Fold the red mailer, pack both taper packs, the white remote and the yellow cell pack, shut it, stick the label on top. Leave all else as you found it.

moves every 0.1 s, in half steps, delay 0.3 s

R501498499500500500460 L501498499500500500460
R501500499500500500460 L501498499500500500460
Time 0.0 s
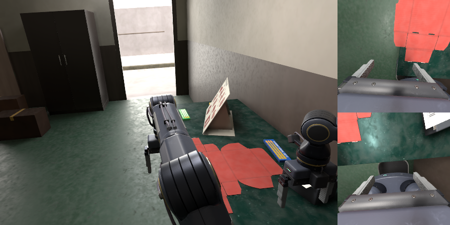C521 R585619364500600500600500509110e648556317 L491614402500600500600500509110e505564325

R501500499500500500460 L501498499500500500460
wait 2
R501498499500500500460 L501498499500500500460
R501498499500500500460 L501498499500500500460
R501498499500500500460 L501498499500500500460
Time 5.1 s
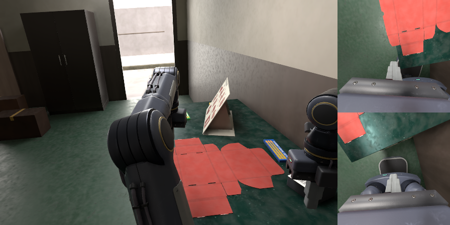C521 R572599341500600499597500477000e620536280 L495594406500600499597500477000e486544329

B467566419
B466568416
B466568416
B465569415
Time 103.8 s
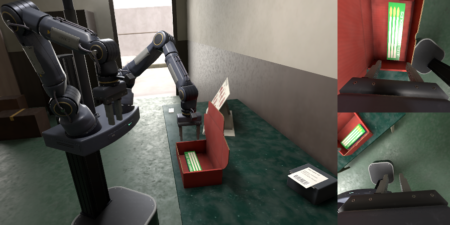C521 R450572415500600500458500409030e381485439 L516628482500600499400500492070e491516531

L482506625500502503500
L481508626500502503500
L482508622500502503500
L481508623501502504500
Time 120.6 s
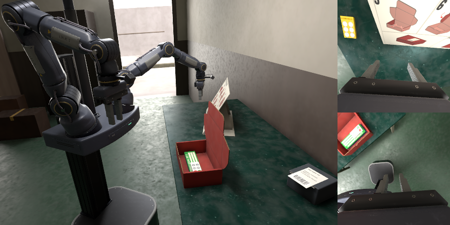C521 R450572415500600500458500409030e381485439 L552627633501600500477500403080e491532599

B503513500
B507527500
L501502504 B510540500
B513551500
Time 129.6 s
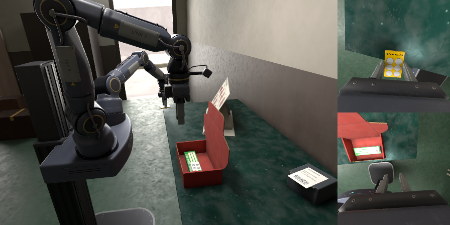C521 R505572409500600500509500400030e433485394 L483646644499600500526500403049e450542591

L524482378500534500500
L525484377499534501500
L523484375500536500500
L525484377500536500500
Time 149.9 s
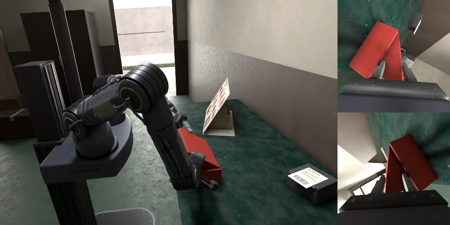C521 R522628431528538588459588475048e482531367 L516628485545538419545412483048e453571593

R498490476499498499500 L499506501501500501500
R498480451497494497507e487476502
R492468442490484490500
R484462456484472482500 L499506499
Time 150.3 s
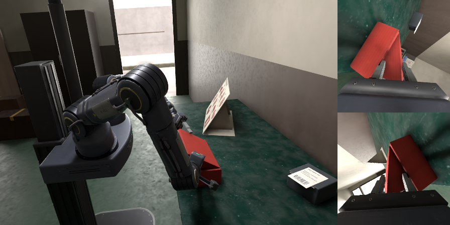C521 R522628431528539588460588474048e482531367 L516629485545538419544412483047e453572593

R477454469476460474500
R471452478471450469500
R469450484467446465500
R470450488464442462500
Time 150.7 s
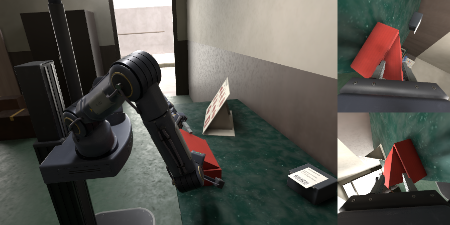C521 R519621420520544588472588462055e479524368 L516629486545538419544412483047e453572593

R472454500464442462500
R473462513465442464500
R476468530465442464500
R481474543465442464500
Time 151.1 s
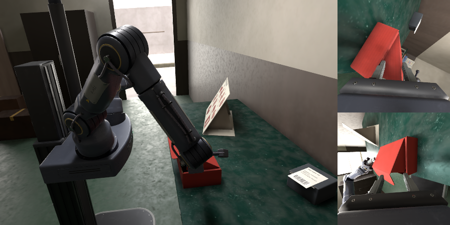C521 R514612418501562578513578438055e472511375 L516629486545538419544412483047e453572593

R485480555465444464500
R487482562465442464500
R487488565467444465500
R487494565467446465500
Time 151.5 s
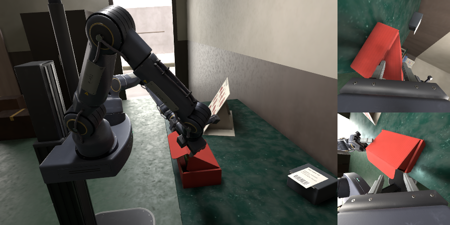C521 R510606424491581558557552436055e465500384 L516629486545538419544412483047e453572593

R486504570467446465500
R484512571467446465500
R484522574468448467500
R484530577470448465500
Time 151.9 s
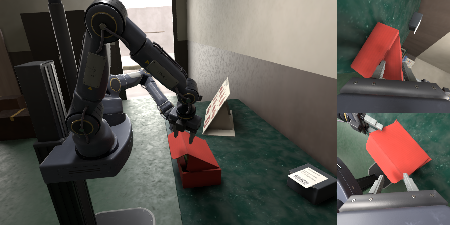C521 R507604438495594533588520456055e461493395 L516629486545538419544412483047e453572593

R487534577468450467500
R488530572471452469500
R491516547483468480500
L499506499
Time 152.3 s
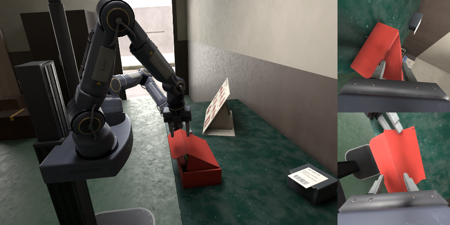C521 R505609454510599511599491491055e462491411 L516629486545538419544412483047e453572593

R499498499500500497500
hold
R499500499
R500502497
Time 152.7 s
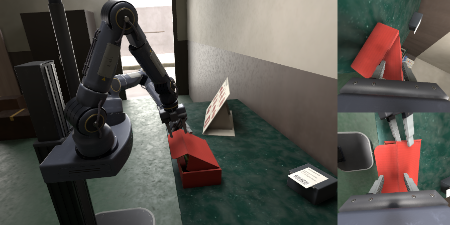C521 R504612462520598502597480511055e461491428 L516629486545538419544412483047e453572593

R504518496
R507536496500502500500
R511542497
R511536500500502500500
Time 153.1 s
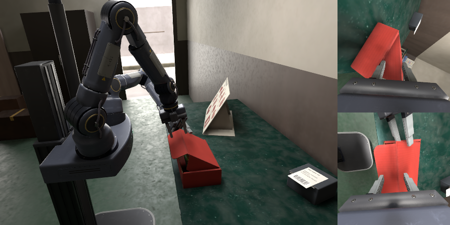C521 R504613462521598502597479511055e461490428 L516629486545538419544412483047e453572593

R514528500
R517524500
R520520500
R523518500
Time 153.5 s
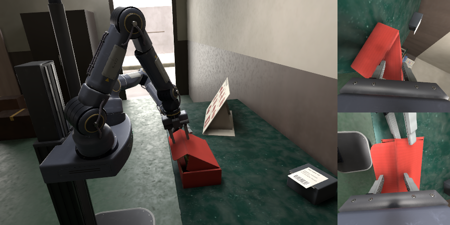C521 R506621462520598502597480510055e466494434 L516629486545538419544412483047e453572593

R524516501
R520516500
R508520500
R497522497 L500502497
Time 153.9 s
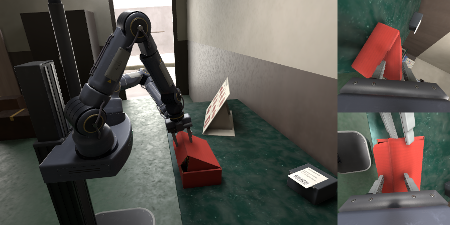C521 R510624462520598502597480510056e471498436 L516629486545538419544412483047e453572593

R489524497 L497492503
R484522496 L496482513
R482520496 L489472534
R480518495 L484470560
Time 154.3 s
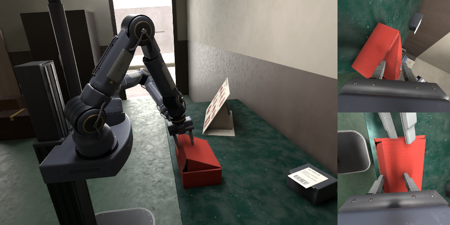C521 R511628462520598502597480510056e473500438 L516629487545539419544412482047e453571593

R480520495 L479472577
R482522496 L479474580
R486522497 L484484551
R489524497 L493492518
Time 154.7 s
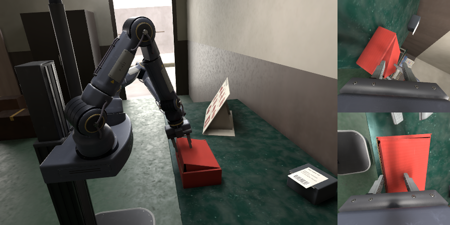C521 R508632462521598502597479509056e473502443 L514624495545539419545412483048e449561595

R493522496
R494518497
R496514499
R497514497
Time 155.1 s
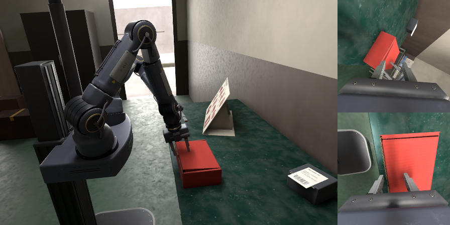C521 R506637462521598502597479509055e473504448 L512621505544539419545412483048e443550596

hold
hold
hold
R497474494500510503500 L521498481501498499487
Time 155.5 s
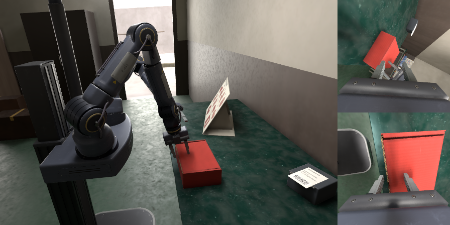C521 R506639462521598502597479509055e474507451 L512621504544539419545412483048e443550596

R498440487501520504500 L547496462503496494500
R501412470504538504500 L574492441504494493500
R499406452504554507500e456440410 L589490431507494493500
R498408436506562508500e449446409 L595492425508494491500
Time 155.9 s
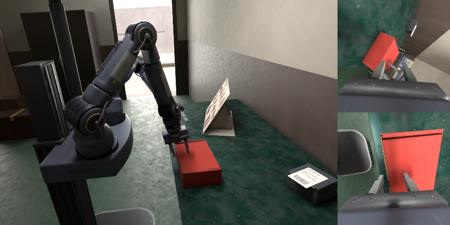C521 R506636461520598501598480505055e473506450 L515621503545539420544412483048e444551595

R497404425506564508500e443450406 L599496423508492491500
R500406417506562508500 L596500426508492491500
R500404414506564508500 L598504425508494491500
R500406411504564507500 L598512425508494491500
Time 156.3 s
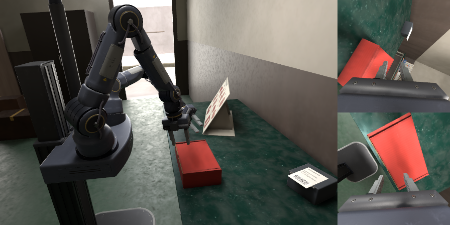C521 R506617451516599498594484468055e464493432 L533620488550539423540410480035e459559589

R499406412504564507500 L596518423508492491500
R499406415504564507500 L595526425508490491500
R499404415506566508500 L595532425507490490500
R499404415506566508500 L592538425505490489500
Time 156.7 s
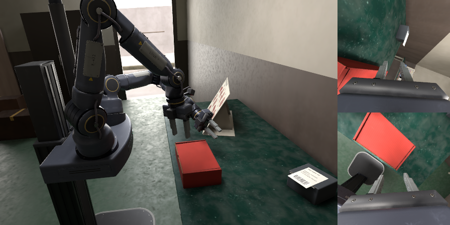C521 R506598434509600497571491430055e451486413 L553622473556541428536410477035e476567576

R500406419504564507500 L587542428505490489500
R500420431503552506500 L570538439505490489500
R499440446503540506500 L552530455504490490500
R498466470501524504500 L528518477
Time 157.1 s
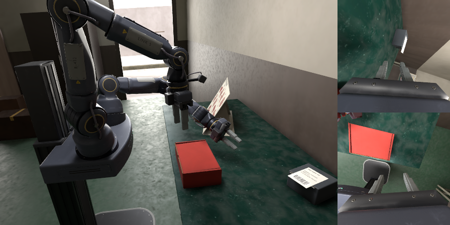C521 R505578417503600499533498406055e438484399 L572629457563539433531408475035e488578557

R498486490499510501500
hold
hold
hold
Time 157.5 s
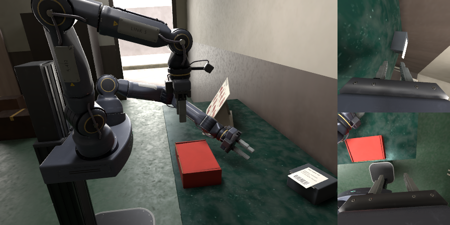C521 R505568408500600501509501400055e432485394 L582635448568538437528407475035e492589541

hold
hold
L497498503
hold
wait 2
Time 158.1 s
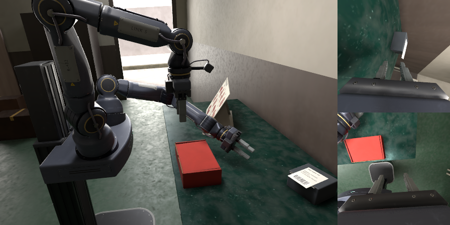C521 R505568408500600500509500400055e432485394 L582635448568538437528407475035e492589541

B500499500
B500494503
B499484508
B499471515
B499459520
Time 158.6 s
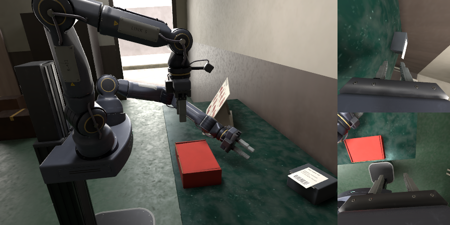C521 R505568408500600500509500400055e432485394 L582634449568538437528407475035e492589542

B500448525
B499441528
B499436531
B499433533
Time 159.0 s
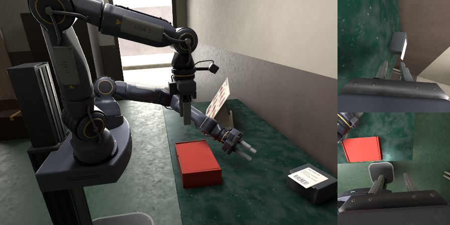C521 R509568400500600500514500401055e436485384 L583634444571537440529407476035e490589534

B500432534
B500432533
B500435531
B499441528
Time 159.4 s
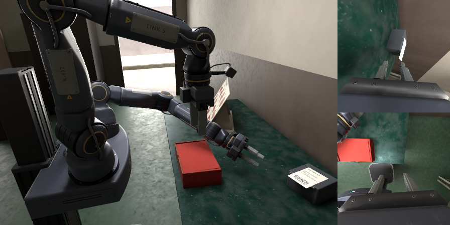C521 R517568383500600500523500403055e445485362 L587634433576538447531407479035e486589516

B499448525
B499460520
B500470515
B500484508
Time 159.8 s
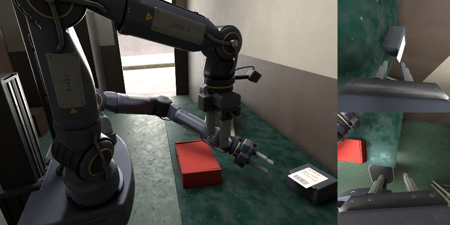C521 R527568367500600500531500405055e457485340 L592635423580538454533407481035e484589496

hold
hold
hold
hold
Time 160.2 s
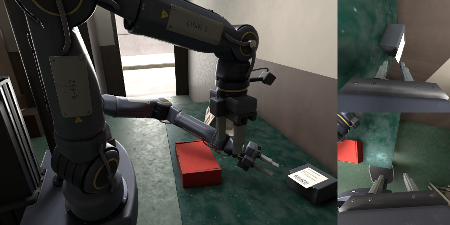C521 R531568361500600500534500406055e464485329 L594635420582538457533407482035e484589487

hold
hold
R497498500
hold
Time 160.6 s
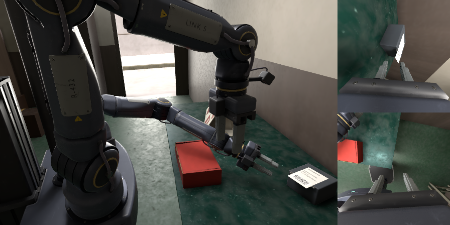C521 R531568361500600500534500406055e464485329 L594634420582538457533407483035e484589487

hold
L517504488
L535508475
L541508470
L534506477
L525504485
